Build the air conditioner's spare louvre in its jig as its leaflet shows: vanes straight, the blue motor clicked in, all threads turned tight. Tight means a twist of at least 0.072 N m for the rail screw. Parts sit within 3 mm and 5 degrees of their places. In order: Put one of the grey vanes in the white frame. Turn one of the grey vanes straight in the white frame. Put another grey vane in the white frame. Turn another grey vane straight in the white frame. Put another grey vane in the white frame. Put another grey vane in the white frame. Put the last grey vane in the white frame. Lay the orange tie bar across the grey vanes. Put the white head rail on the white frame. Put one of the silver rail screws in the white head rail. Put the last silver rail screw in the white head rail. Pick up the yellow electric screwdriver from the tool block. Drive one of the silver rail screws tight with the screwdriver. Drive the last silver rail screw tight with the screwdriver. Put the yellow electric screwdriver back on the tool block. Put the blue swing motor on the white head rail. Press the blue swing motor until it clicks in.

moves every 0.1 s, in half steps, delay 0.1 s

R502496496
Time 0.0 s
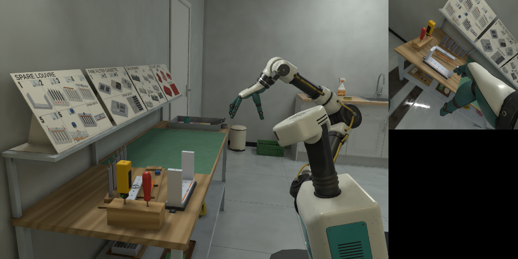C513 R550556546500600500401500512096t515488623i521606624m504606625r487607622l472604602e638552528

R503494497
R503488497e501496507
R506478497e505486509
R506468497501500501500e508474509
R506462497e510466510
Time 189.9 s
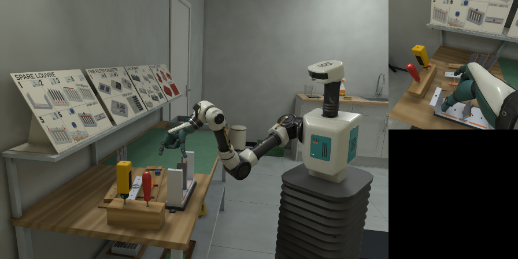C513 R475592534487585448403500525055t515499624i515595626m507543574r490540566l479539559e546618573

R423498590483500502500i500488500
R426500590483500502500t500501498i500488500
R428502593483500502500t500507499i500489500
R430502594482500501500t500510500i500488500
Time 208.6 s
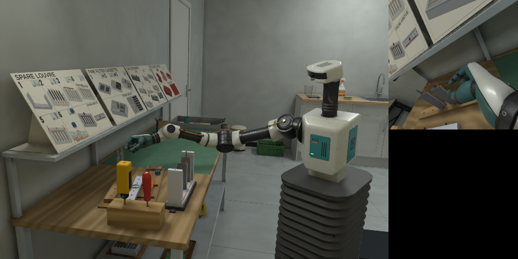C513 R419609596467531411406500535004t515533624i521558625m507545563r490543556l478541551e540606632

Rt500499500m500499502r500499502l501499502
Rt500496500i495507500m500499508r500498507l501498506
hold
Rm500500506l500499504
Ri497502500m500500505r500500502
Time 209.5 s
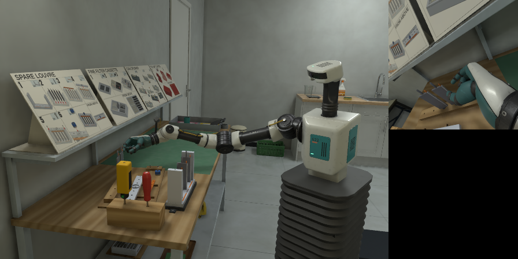C513 R418610593467531411406500534011t515529624i515565626m507543574r490541565l478539558e539606629

R491508459500500500500r500499501
R494504467
R498502480l500500501
hold
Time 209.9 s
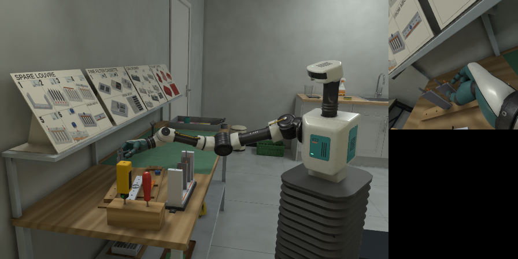C513 R415613585467531411406500534011t515529624i515565626m507543574r490540566l479539559e535605618

hold
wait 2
R507494499i500498500
Rt501504500i501494500
hold
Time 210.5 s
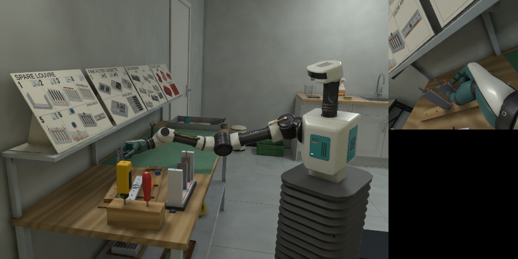C513 R415613584467531411406500534010t515529624i515565626m507543574r490540566l479539560e535606617

Rt500504500i501494500
Rt500503500i501494500
Rt500503500i501495500
Rt500503501i501494500
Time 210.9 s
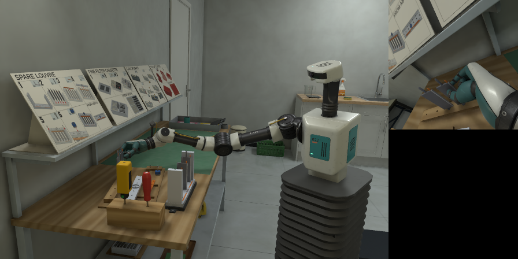C513 R415613584467531411406500534002t515533624i516557626m507544574r490540566l479539560e535606617

Rt500503500i500494499
Rt500504500
Rt500503499i500497499
Rt501514495i502488495m500500498r500500499l500500498
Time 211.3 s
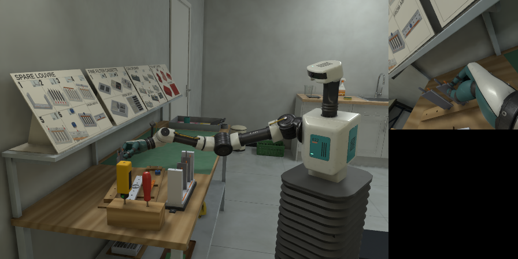C513 R415613584467531411406500534000t515535625i516553626m507544574r490540566l479539560e535606617

Rt502523491i504478490m500500497r500500497l501500497
Rt503528487i506472485m500500497
Rt503527488m500500497r500500497l501501497
Ri505473486m500500497r500500497
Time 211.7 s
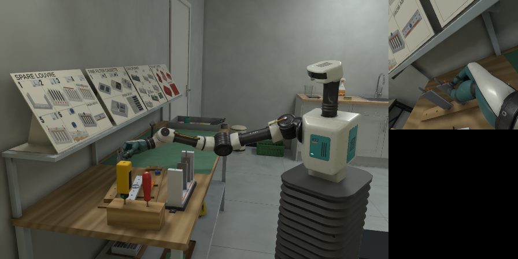C513 R415613584467531411406500534000t515538624i517551625m507544571r490540563l479539557e535606617

Rm500500497l500500498
Rm500500497r500500497l500500498
hold
R506490500m500500497r500501497l500501498
R507476499
R511460500501502499500m500500497r500501498l500501498
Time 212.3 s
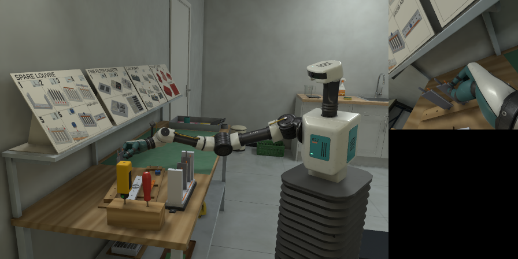C513 R414613584467531411406500534000t515538624i517551625m507544566r490540558l478540553e535605618

R525452501503506497500
R540450498506510494500
R551450490507518493500m500501498r500501499l500501499
R556446483506526492500
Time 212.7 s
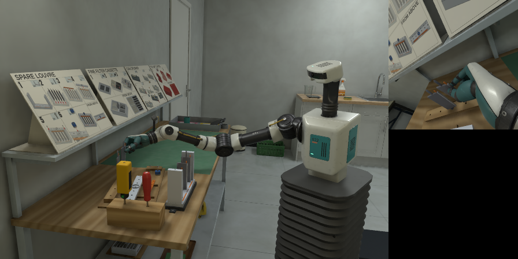C513 R418606585465534413408501538000t515538624i517551625m507544564r490541557l478541552e538609623

R560448473506532492500
R564448469506536494500r500502499
R566454468504538496500
R572458465503540497500
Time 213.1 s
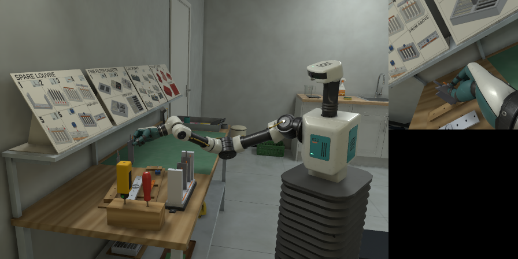C513 R430595580447541426420503560000t514538624i517551625m507545562r490543556l478542551e542616626

R573464466503540500500
R576470466503540500500
R577474465501540501500
R577478465500540503500
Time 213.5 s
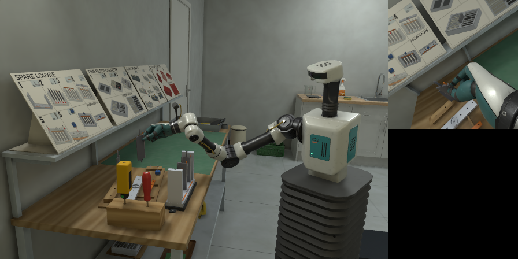C513 R442589575430542442437502577000t514538624i517551625m507545562r490543556l478542551e543623615

R577482465500540503500t505527488
R577486465500540503500
R576488464501540501500
R576492464503540503500
